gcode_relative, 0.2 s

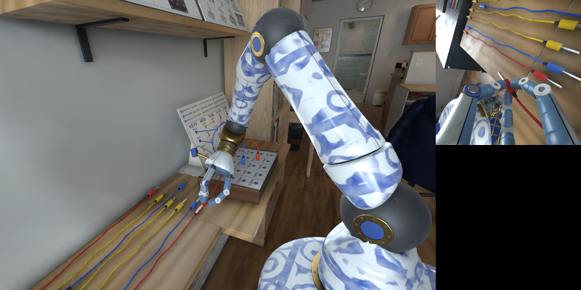R 441 -37 75, 2 70 -71, 6 -71 -70, 12, tips 0 -13 146, 13 6 146, -13 5 146. Base. Camera 120 356 459, 53 -76 -39, -83 -56 -4

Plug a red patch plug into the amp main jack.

G91 G1 X-14.1 Y-12.5 Z30.7 A-2.5 B-7.0 C5.0 S0.0
